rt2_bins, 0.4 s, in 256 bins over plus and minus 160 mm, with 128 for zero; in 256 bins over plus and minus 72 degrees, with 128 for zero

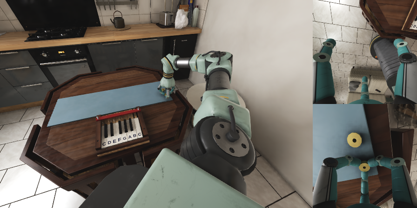R 377 -653 759, 0 0 -100, -99 -11 0, 18, tips 0 -18 132, 14 7 131, -15 8 131. L 524 136 1081, 0 0 -100, 0 -100 0, 142, tips 0 82 147, 71 -41 147, -71 -41 147. Base. Head -56 43. Camera 71 -71 1293, 41 -61 -68, -83 -56 0

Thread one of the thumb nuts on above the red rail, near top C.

0 129 136 159 128 128 166 248 128 128 128 128 128 128 128 128 128 128 128 128 128 128 128 0 128 128 128 128 128 128 128 128 128 128 128 128 128 128
